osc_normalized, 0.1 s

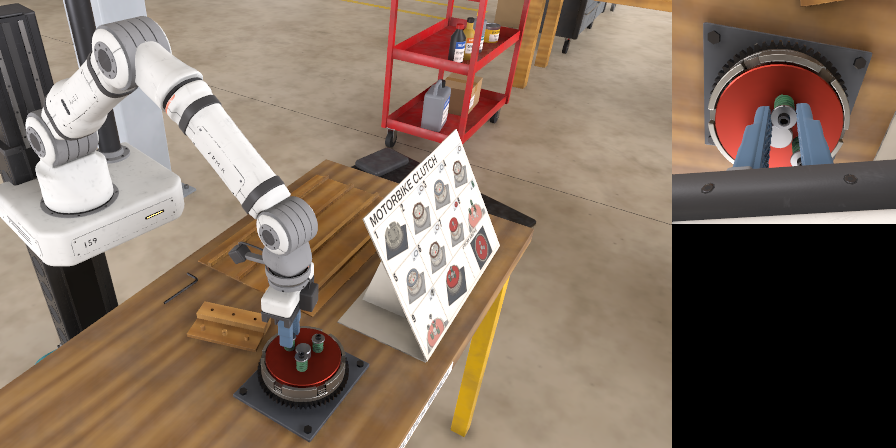R 703 52 103, -1 1 -100, -44 90 1, 20. Base. Camera 1215 -395 803, -56 60 -57, 72 69 3

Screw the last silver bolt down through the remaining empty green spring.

[-0.004, 0.001, -0.001, 0.004, -0.001, -0.023, 1.00, 0.000, 0.000, 0.000]
